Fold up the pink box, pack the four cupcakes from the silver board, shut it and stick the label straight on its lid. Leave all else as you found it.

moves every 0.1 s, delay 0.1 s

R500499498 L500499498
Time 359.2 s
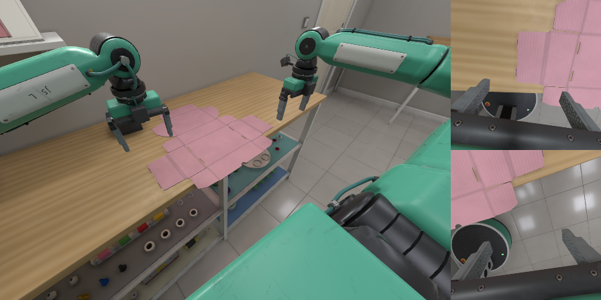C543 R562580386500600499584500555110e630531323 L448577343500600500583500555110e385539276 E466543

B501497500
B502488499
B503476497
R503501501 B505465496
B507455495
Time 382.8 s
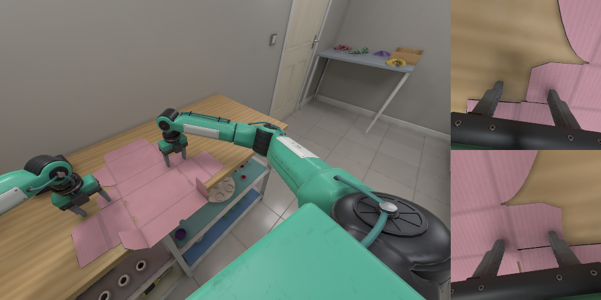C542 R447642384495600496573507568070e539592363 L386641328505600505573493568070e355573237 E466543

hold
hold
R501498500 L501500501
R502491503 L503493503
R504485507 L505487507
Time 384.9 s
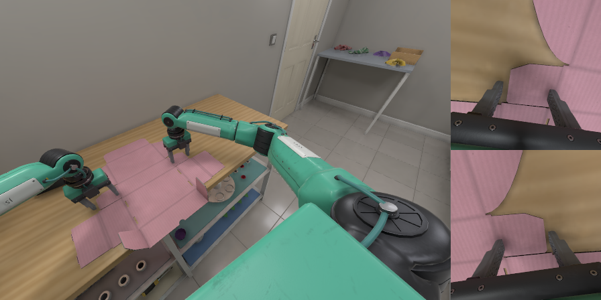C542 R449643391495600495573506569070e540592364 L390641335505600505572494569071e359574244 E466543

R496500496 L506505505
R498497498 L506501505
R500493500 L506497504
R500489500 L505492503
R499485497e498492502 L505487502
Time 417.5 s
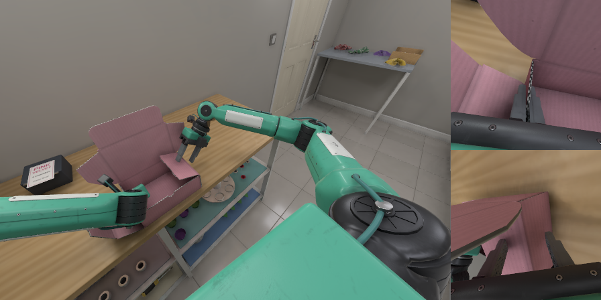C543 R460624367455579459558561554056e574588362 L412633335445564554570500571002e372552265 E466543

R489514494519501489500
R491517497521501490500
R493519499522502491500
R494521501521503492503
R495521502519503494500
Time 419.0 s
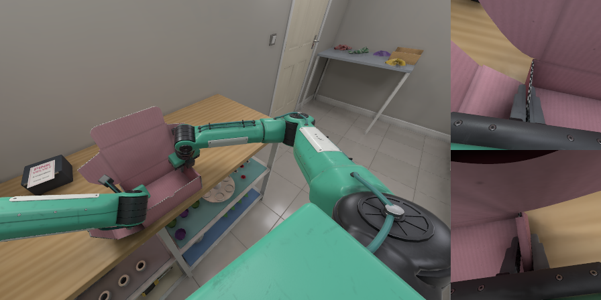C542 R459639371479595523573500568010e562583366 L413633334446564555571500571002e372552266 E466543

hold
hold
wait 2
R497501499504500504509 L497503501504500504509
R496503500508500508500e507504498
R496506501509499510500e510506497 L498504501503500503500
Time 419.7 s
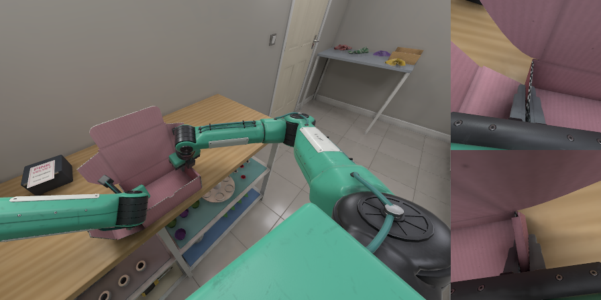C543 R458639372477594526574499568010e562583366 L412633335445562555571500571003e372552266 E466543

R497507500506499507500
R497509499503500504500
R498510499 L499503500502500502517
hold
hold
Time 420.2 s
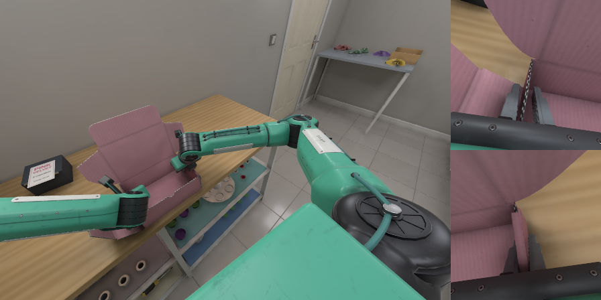C542 R457640373470590533574499568010e565585366 L412633335445562556571499570020e372553266 E466543

hold
L500503498
L504498494
L510491488
L515480482499500499500
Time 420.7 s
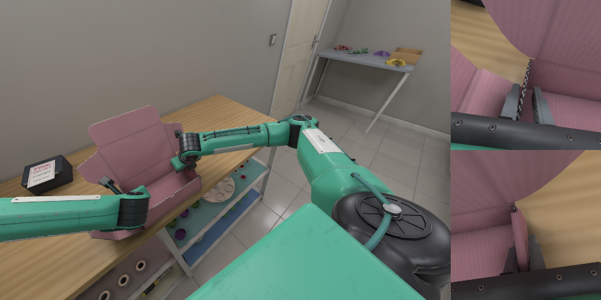C542 R457640372470590533573500568010e565585366 L414632334445561556571499570020e372552266 E466543

L518471479497501496520
L515460481493502490500
L511455483489503485500
L504452485485504480500
L498452486482505477500
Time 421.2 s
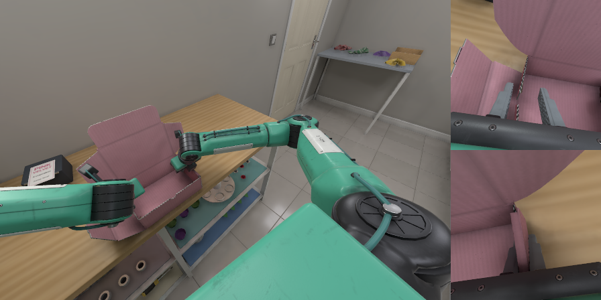C542 R457640372470590533573500568010e565585366 L422614324459576550573495568040e368541259 E466543

L488458485483505476500
L478468481484504477500
L466482475486503481500
L459492472487502484500
L457499471488501486500
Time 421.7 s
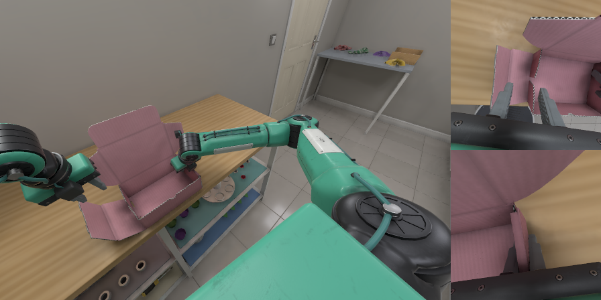C542 R457640372470590533573500568010e565585366 L411598313496596527575485565040e355536231 E466543

L460500473490500489500e489512459
L468501478492500492500e493508469
L477500485494500494500e496507481
L488501493e498504491
L496500498
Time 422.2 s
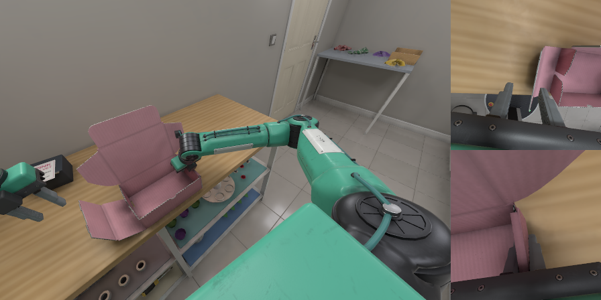C542 R457640373470590533573500568010e566585366 L394598302513598513572482567040e349543211 E466543

R500508500501500501500
hold
hold
hold
hold
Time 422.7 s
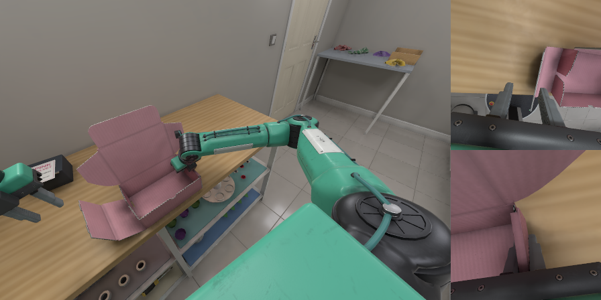C542 R457640373470590533573500568010e565585366 L394598302512598512572483567040e349543210 E466543

L500500501
hold
hold
hold
L497506497500500499496
L493514494
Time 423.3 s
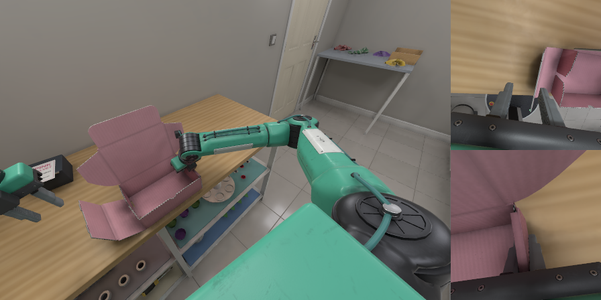C542 R457640373470590533573500568010e565585366 L394598302512598512572483567040e349543211 E466543

L491524492501500499500
L491532492502500498500
L492540494503500497500
L494545496504500496500e498521490
L499547500505500495500e498520491
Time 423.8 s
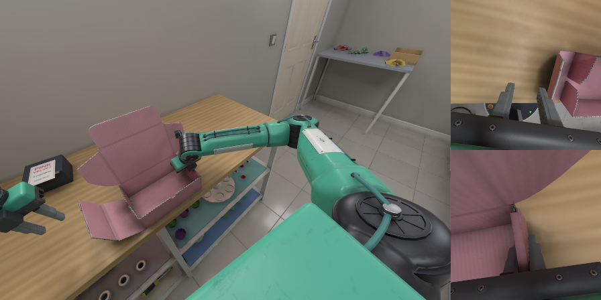C542 R457640373470590533573500568010e565585366 L390612299516598515572478566036e348551204 E466543

Re500505499 L502545504506500494500e499522495
L507543508508500492500e499523499
L512538512509500491500
L520526518508500491500
L526510524507499492500
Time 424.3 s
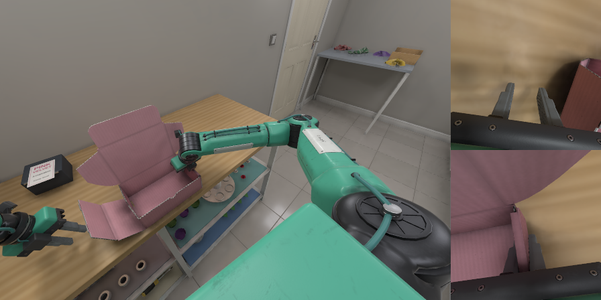C542 R457640373470590533573500568010e565584366 L392635302528592526568462563036e347561202 E466543

L524494522507500493500
L519484517507500494509
L515478514507500493500
L516478514507500493505
L516478515507500493500
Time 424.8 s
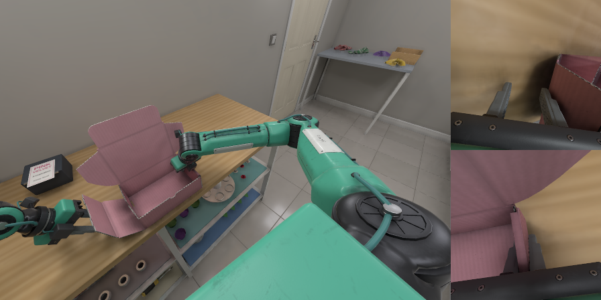C542 R457640373470590533573500568010e565584366 L402632312540584537561446557045e347565207 E466543

L517478515506500493505
L517478515507500493500e501498508
L517480516506500493505e501501509
L518489517504500496500e502503516
L519499518e503502523
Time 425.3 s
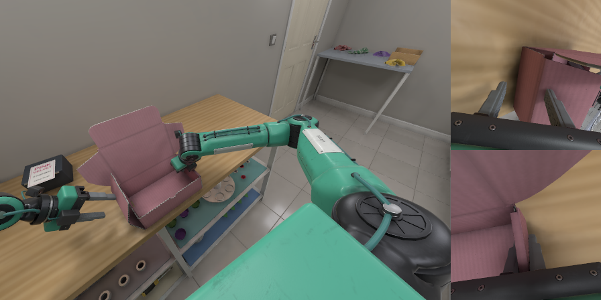C542 R457641373470590533573500568010e565585366 L411622320550573546554432550060e348566210 E466543

L519504517498500503500
L518506516494500506496
L516508514491500509500
L513509513489500513494
L508513510489500517500
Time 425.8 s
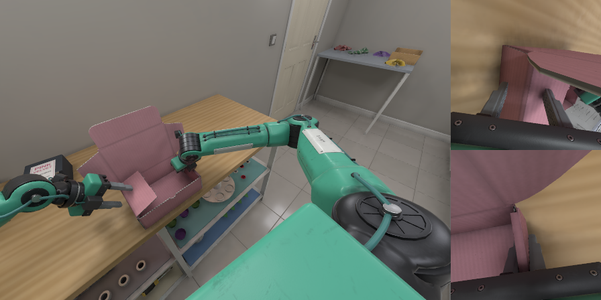C542 R457640373470590533573499568010e565585366 L420623329545579542558439554056e351563226 E466543

L503516508490499521500
L500519507492498522500
L500521507493498522503e523482544
L498522505494498521500
L496517503495498519495
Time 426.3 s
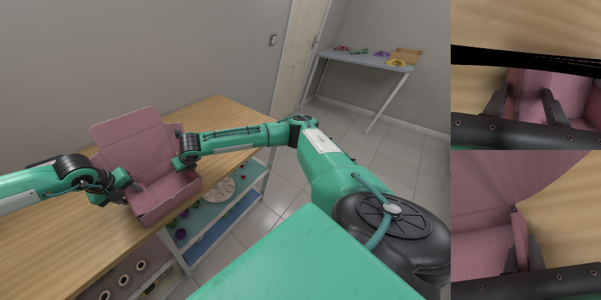C542 R457641373470590533573499568010e565585366 L421631333512595528572472563055e359553248 E466543

L494516500498497516500
L493511499500498514490
L492508497500498511487
L493505497499498508490
L493503496499499505488
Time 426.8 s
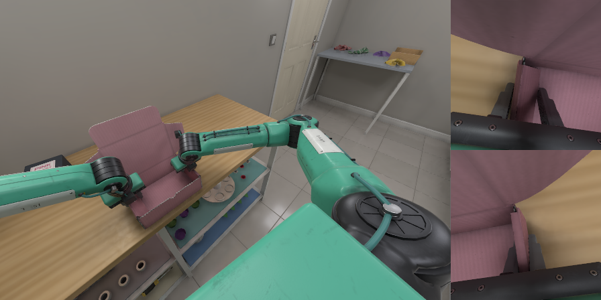C542 R457640373470590533573500568010e565585366 L418637333483596523574497567037e367549259 E466543

L493502495500500502484
hold
L497500498500500500490
L497500498499500500491
L499500500500500500494
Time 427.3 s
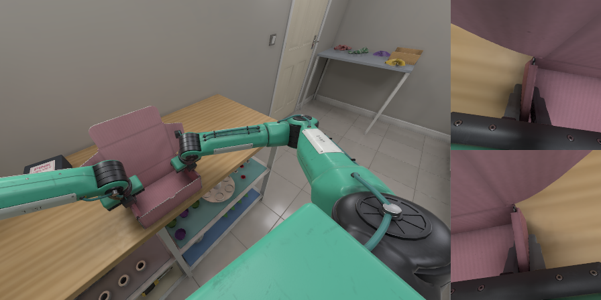C542 R457641373470590533573500568010e565585366 L416638331478595523573500568013e367548259 E466543

L499500500500500500494
L500500500500500500494
L500500500500500500495
hold
hold
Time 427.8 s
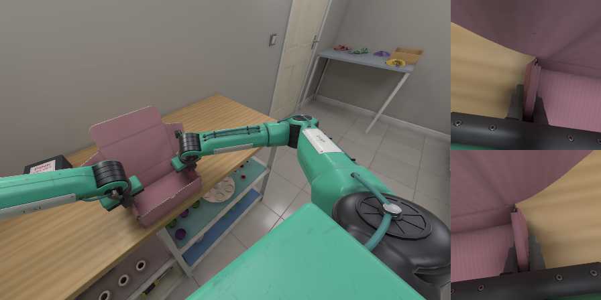C542 R457641373470590533573499568010e565585366 L416638331478595523573500569009e367548259 E466543

hold
hold
L500502502504501503509
L498504503508501507500
L497507503509500508509
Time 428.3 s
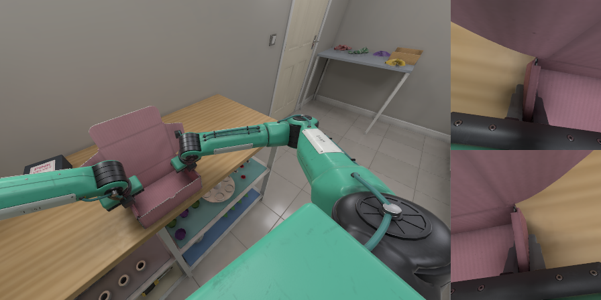C542 R457641373470590533573499568010e565585366 L416638331477594524573500568010e367548259 E466543

L498510503507500506500
L498512502
L499513502
L499513501
hold
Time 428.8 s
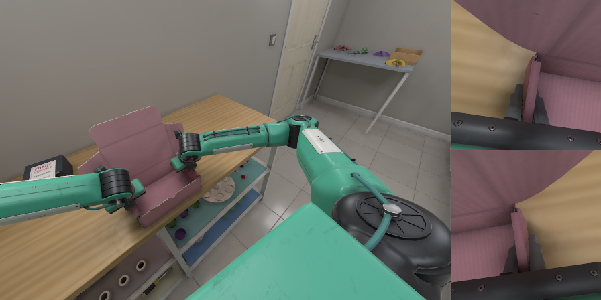C542 R457641373470590533573499568010e565585366 L415639332470590531573500569011e368549261 E466543

hold
hold
hold
hold
hold
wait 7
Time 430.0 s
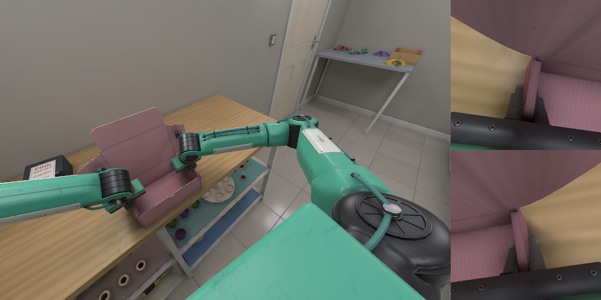C542 R457641373470590533573499568010e565585366 L415639332470590531573500569011e368549261 E466543

hold
hold
hold
hold
hold
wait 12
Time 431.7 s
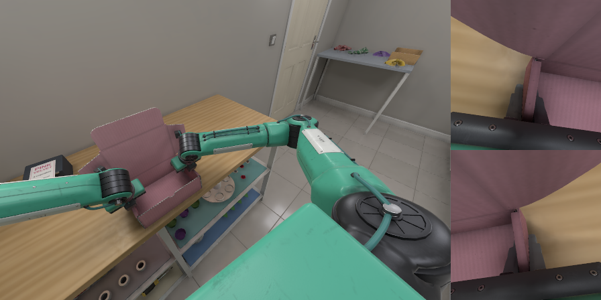C542 R457641373470590533573499568010e565585366 L415639332470590531573500569010e368549261 E466543

hold
hold
hold
hold
hold
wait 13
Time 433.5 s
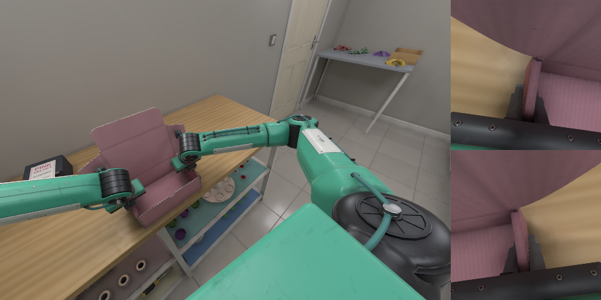C542 R457641373470590533573499568010e565585366 L415639332470590531573500569010e368549261 E466543

hold
hold
hold
hold
hold
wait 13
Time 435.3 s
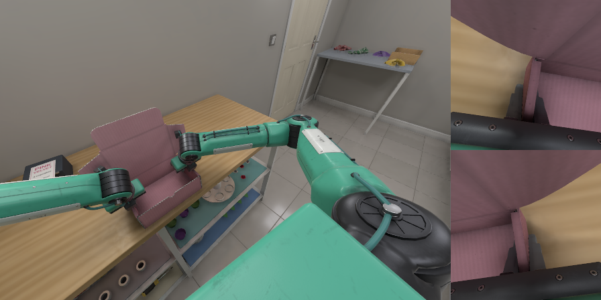C542 R457641373470590533573499568010e565585366 L415639332470590531573500569010e368549261 E466543

hold
hold
hold
hold
hold
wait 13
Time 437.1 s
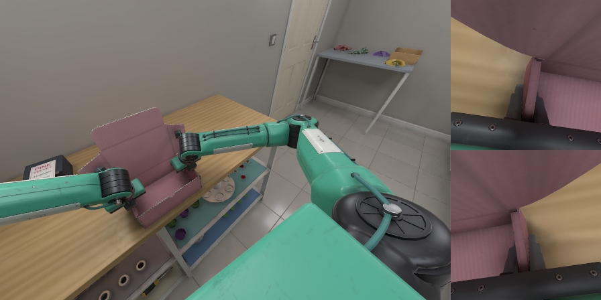C542 R457641373470590533573499568010e565585366 L415639332471591531573500569010e367549261 E466543

hold
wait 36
R504502494501500501521 L504506496503500503520
R508495489501499501500 L509500491
R509486488501499501500 L510490489502500502500
R508476490500500500500 L509480490501500501500
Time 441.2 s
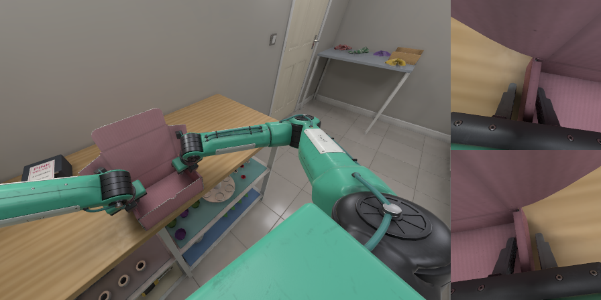C543 R459640370470590532573499568031e567584365 L417639330471590531573500569030e368548260 E466543

R509466489497500497500 L509467490499500498500
R511461488495500495500 L510461488496500495500e498475490
R511461489494500494500e498476505 L509460488494500494500
R511463491493498493520 L507463488493500494540
R513468499495489493500 L498469483494499495540
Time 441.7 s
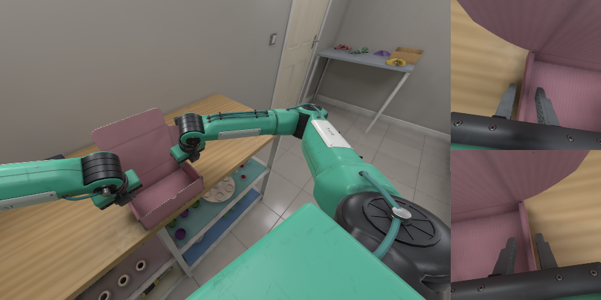C543 R465620365476594525573500569031e568575366 L422620324476594525573500569030e367538256 E466543

R517474506497479493500 L486477476496497496538
R521482511499471494500 L477486470498495497500
R521487514500465495500 L472492467499494499500
R521492516500462495500 L470497465499494500500e482500461
R522493517500460495500 L469499464499493500500e483500458
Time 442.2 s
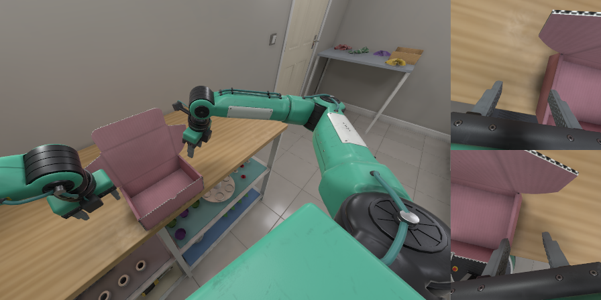C543 R474610370478597510533497594051e577568366 L412611310480596519568500574072e360533240 E466543

R522493516500460495500 L469499465499493499500e484503456
R522494516501460495500 L469499465499494499500e486506454
R521494515501463496500 L473499469500494500500
R519495513500467497500 L477500474500495501500
R515496510500475497500 L483500480499496500500
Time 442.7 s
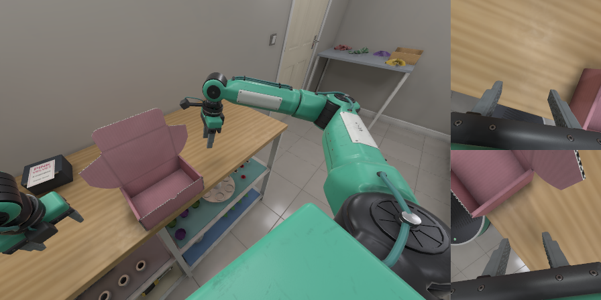C542 R486606379483598496464498593051e585565364 L397611293479596516559499581072e352535216 E466543

R511497507501482497500 L488499485499497500500
R506498504501490499500 L494499491
hold
R501500499500500500500 L500500499
hold
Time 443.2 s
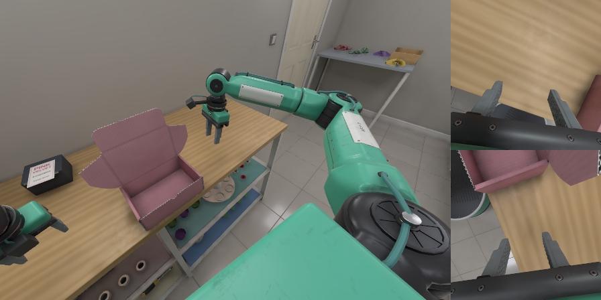C542 R490606381486599492443498582051e586565363 L392611288478597514556500583072e350537207 E466543

hold
R500499499
hold
L501499498
hold
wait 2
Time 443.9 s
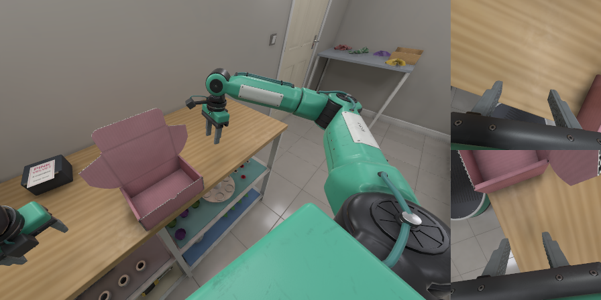C543 R489606381487599492444499583051e586565363 L392611288478597514556500583072e350537207 E466543

B502504496
B507515484
B514529469
B519540459
B521543456
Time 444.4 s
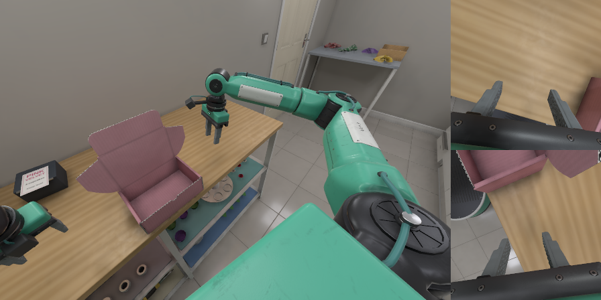C543 R489606381486599492444498583051e584565365 L392610288478596514556501583072e351537204 E466543

B518538461
B513527472
hold
hold
hold
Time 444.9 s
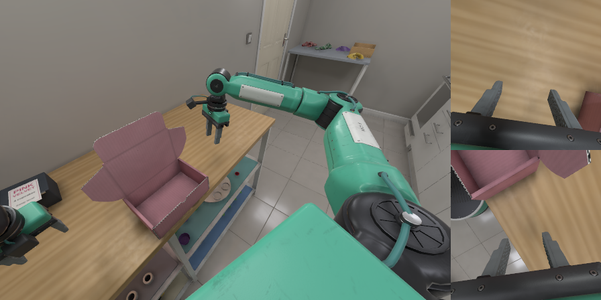C542 R490606381487599492444499583051e588565363 L393611287479597514556500583072e351537207 E466543

hold
L497501499
hold
hold
hold
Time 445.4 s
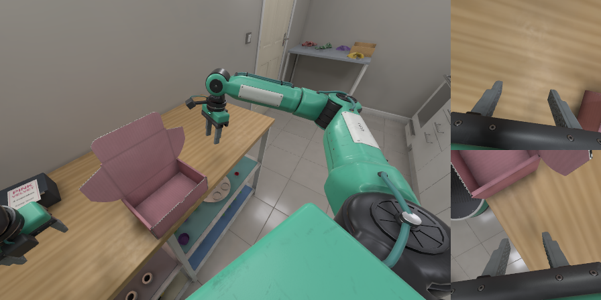C543 R490606381487599492444499583051e586565363 L392611288478597514556500583072e351537207 E466543

hold
hold
hold
E508500
E529498
E560497
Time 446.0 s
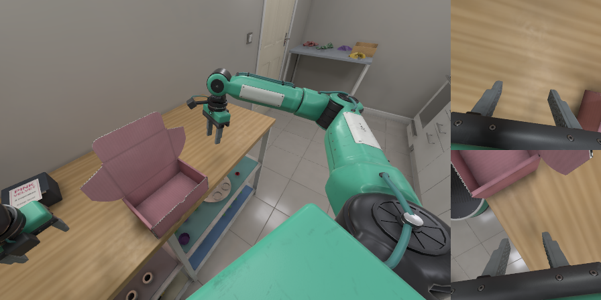C542 R492606382486599493445499583051e588565362 L393611289479597515557500582072e350537209 E467543

E593495
E622493
E643492
E653491
E652491
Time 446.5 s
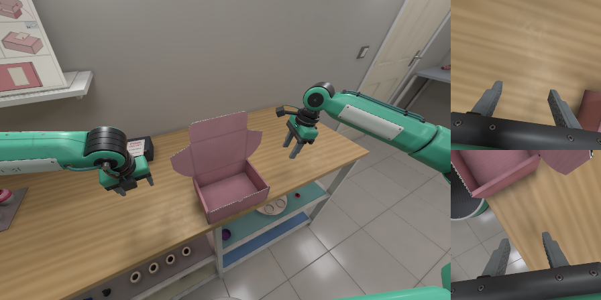C541 R573606363485599501498499600051e644566296 L440611338490597524592500539072e361538293 E499541

E639492
E616494
E585496
E550497
hold
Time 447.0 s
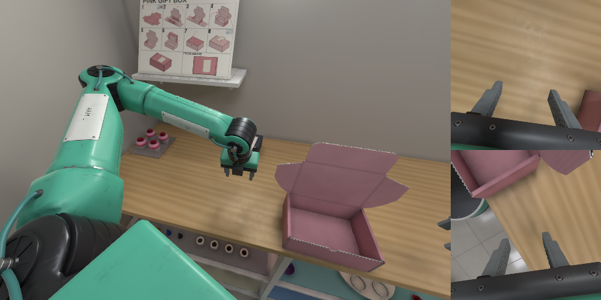C539 R636607297488599510556499583051e655566201 L513612353505597525598500478072e423538362 E535539

hold
hold
hold
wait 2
L491500506500498500500
L481501514500497500500
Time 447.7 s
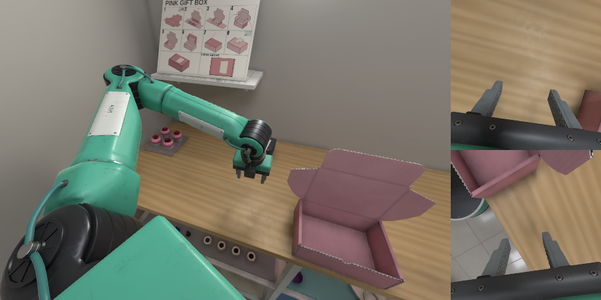C538 R641607286489599511563499578051e652567188 L523612351507597525596500470072e434538368 E539538

L470502523500495500500
L463503530500493500500
L456504536500492500500e451514483
L452504539500491500500
L450504540501491500500
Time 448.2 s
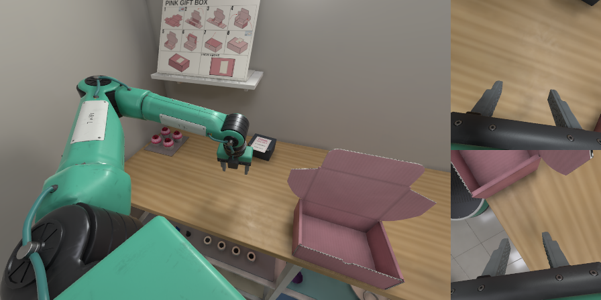C538 R641607286489599511563499578051e652566188 L508614365505597525598500480072e414544363 E539538

L449504541501491500500
L449505541500491500500
L450504541500490501500
L450504540501490501500
L451504540501491500500
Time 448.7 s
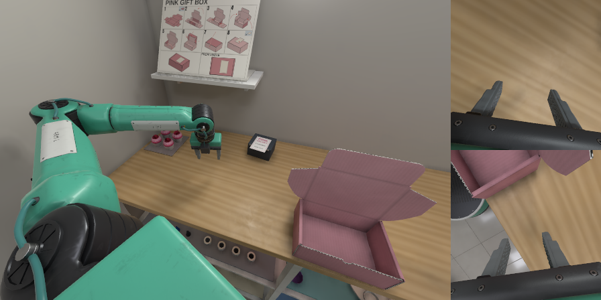C538 R642607286489599511563499578051e652566188 L482616387501597525600500497072e391556349 E539538

L450504540501491500500
L450504540501491501500
L451504540500490501500
L451504540500490500500
L451503541501491500500
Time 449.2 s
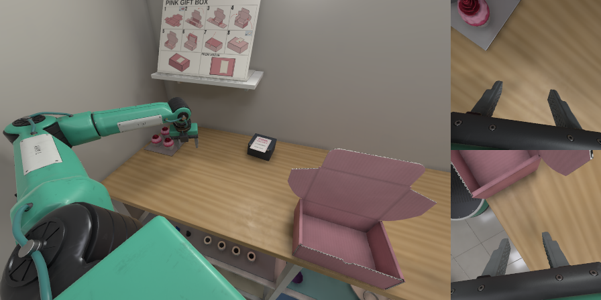C538 R642607286489599511563499578051e652566188 L455619409496597525599500514072e382561340 E539538

L451503539501491501500
L456503536501492501500
L462502532501493500500
L470501525501494500500
L479500518501495500500
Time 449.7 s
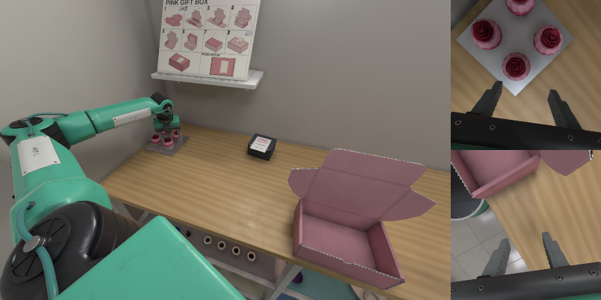C538 R642607286489599511563499578051e652566188 L431622429493597524596500529072e381562339 E539538

L490499509
hold
hold
hold
hold
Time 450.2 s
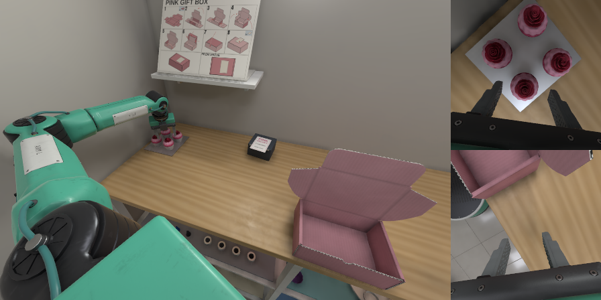C538 R642607286489599511563499578051e652566188 L425622434492597524594500533072e382561340 E539538

hold
hold
L501497498
hold
L501498499
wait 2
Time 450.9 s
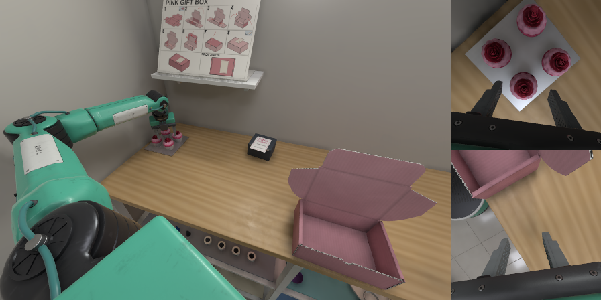C538 R642607286489599511563499578051e652566188 L425622434492597525594500533072e382561341 E539538

L501502493
L503506488
L505510484
L506512481
L507517475
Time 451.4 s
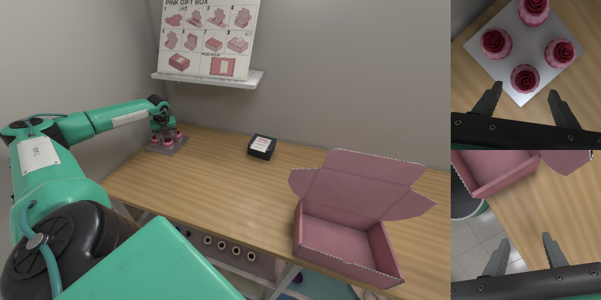C538 R642607286489599511563499578051e652566188 L427625430492597525594500533072e380562339 E539538

L507519473
L503513486
L498506504
L494503517
L492505523
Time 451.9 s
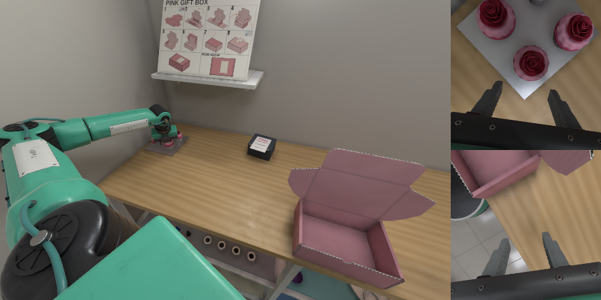C538 R642607286489599511563499578051e652566189 L428633425492597525594500533072e378563336 E539538

L491507522
L493509519
L495509513
L497507507
L499504502
